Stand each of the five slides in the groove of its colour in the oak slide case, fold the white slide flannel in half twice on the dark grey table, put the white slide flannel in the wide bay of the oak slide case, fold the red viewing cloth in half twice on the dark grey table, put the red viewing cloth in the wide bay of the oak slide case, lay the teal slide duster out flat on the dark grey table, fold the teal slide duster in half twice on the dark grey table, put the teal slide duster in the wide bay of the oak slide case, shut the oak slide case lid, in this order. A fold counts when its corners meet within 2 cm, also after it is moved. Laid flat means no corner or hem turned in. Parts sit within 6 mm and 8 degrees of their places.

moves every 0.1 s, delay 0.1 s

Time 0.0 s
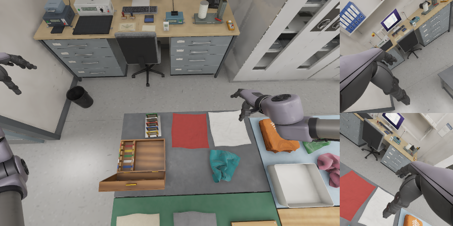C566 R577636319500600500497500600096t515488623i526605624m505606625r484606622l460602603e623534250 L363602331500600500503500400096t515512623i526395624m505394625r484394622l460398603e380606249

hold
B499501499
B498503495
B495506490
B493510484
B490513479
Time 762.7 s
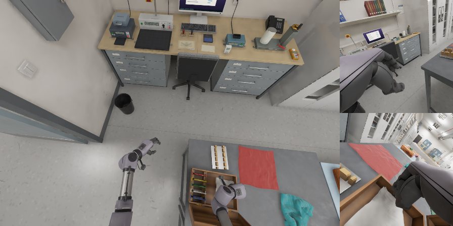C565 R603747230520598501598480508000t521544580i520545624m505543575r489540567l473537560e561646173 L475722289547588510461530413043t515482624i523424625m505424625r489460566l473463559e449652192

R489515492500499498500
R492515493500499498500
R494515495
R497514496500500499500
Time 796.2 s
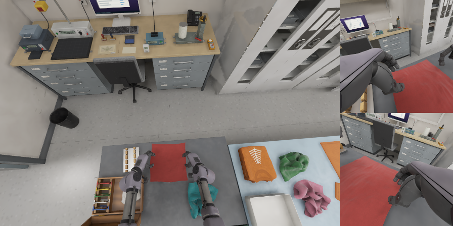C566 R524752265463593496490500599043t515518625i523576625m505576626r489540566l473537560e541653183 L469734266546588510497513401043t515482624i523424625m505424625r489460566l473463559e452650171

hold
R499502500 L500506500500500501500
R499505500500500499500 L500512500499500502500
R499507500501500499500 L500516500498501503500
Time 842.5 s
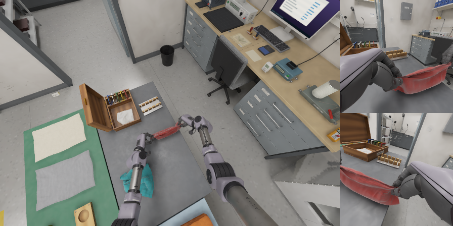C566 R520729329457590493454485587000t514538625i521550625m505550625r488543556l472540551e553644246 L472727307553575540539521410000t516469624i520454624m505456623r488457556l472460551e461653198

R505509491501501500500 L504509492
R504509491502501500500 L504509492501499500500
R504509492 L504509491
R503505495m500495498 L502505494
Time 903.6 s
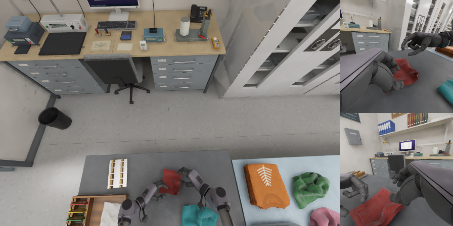C566 R516720247426566507480467592029t515525624i522569625m505569625r489540566l473538560e562642164 L493729227572569493478514403029t515476624i522431625m505431625r489460566l473462560e453638156

R501509510502501500500 L500504497496500499500
R501510505502501500500 L501504498496499499500
R501510502502501499500 L501504499496499499500
R501511500 L500503499
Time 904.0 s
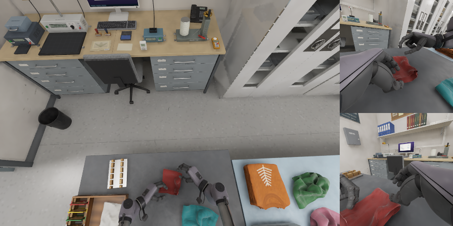C566 R517724252426567511481464591029t515525624i522569625m505569625r489540566l473538560e563645169 L493730225573567489479507402029t515476624i522431625m505431625r489460566l473462560e453639157

R500512500501500500500 L500503499
R500512500 L500503500
R501513500 L500504500
R500512500 L500503500
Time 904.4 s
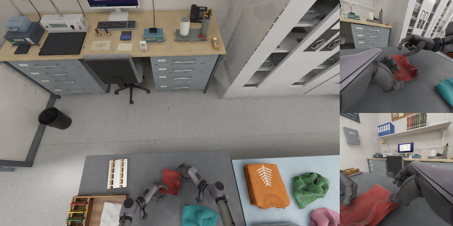C566 R517729252426567512481462591029t515525624i522569625m505569625r489540566l473538560e564646173 L493732225574567488479506402029t515476624i522431625m505431625r489460566l473462560e453639157

R500510500 L500502499
R500506500 L500501500
L500501500
hold
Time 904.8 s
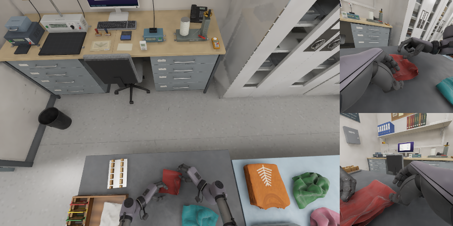C566 R517733252426567512481462591028t516525624i522569625m505569625r489540566l473538560e564648177 L493733225574567488479506402029t515476624i522431625m505431625r489460566l473462560e453640158

Rt499499501
hold
Rt498499500
Rt498498500 L500501500
L500502500
L500502500
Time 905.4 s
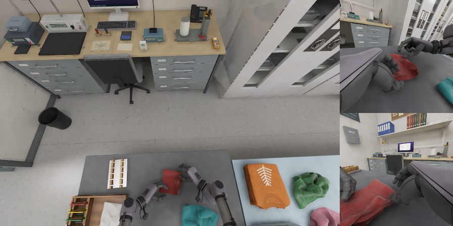C566 R517733252427567512481462591029t515525624i522569625m505569625r489540566l473538560e564648176 L493733225574567488479506402029t515476624i522431625m505431625r489460566l473462560e453640158

L500502500
Rt498498500 L500503500
hold
L499501500
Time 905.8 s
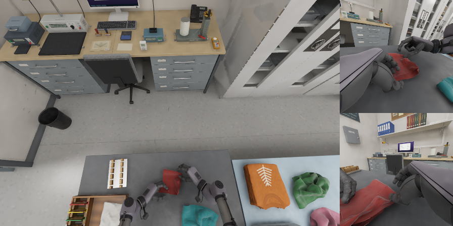C566 R517733252427567512481462591029t515525624i522569625m505569625r489540566l473538560e564648176 L493734225574567488479506402029t515476624i522431625m505431625r489460566l473462560e453640159

L498501499m500499501
hold
L498501499
L498501499
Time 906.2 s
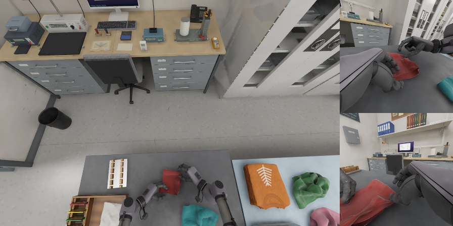C566 R517733252427567512481462591029t515525624i522569625m505569625r489540566l473538560e564648176 L493734225574567488479506402029t515475624i522431625m505431625r489460566l473462560e452641159

L497501499
L497501499
L497501498
hold
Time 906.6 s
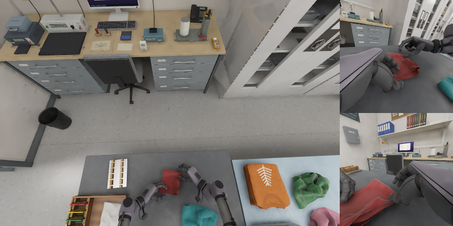C566 R517733252427567512481462591029t515525624i522569625m505569625r489540566l473538560e564648176 L492734225574567488479506402029t515475624i522431625m505430625r489460566l473462560e451641159

L498501498m500501500
L497501499
L497501499
L498501499m500502500
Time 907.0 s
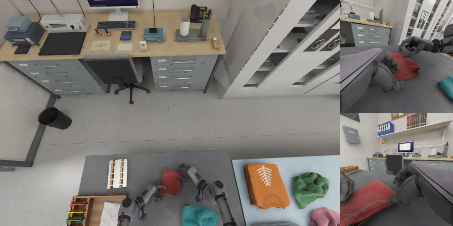C566 R517733252427567512481462591029t515525624i522569625m505569625r489540566l473538560e564648176 L491734224574567488479506402030t515475624i522431625m505430626r489460566l473462560e450640159

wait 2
R499501500 Lm500502499
R499502500
Lm500502499
R500502499
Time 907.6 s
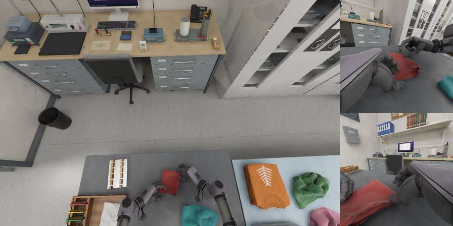C566 R517734252426567512481462591029t515525624i522569625m505569625r489540566l473538560e564648177 L491734224574567488479506402029t515475624i522431625m505431625r489460566l473462560e450640159

L499500498
L498500498
L498501498
Rt497497501 L498501498
hold
